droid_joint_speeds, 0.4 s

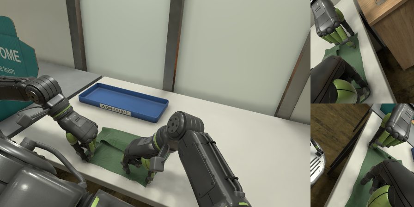R joints 30 66 -37 119 99 -72 -53, 344 -220 15, 1 1 -100, -2 100 1, 31, tips 15 15 124, 15 78 126, 7 44 74, -10 41 66, -21 39 60. L joints 59 27 -76 122 59 -67 11, 325 -47 15, 0 -1 -100, -21 98 -1, 0, tips 16 -47 123, 15 -61 125, 7 -45 63, -10 -43 56, -22 -42 51. Torso joints 339. Base. Camera -17 -419 499, 78 35 -52, 44 -89 6

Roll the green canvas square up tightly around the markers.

[0.03, -0.02, -0.02, 0.00, -0.03, -0.04, 0.01, 0.79, 0.002, 0.020, 0.002, 0.000, -0.022, 0.000, 0.000, 0.000, 0.000, 0.000, 0.000, 0.000, 0.000, 0.000, 0.000, 0.00, 0.00, 0.00, 0.00, 0.00, 0.00, 0.00, 1.00, 0.000, 0.000, 0.000, 0.000, 0.000, 0.000, 0.000, 0.000, 0.000, 0.000, 0.000, 0.000, 0.000, 0.000, 0.000, 0.000, 0.000, 0.000, 0.000]
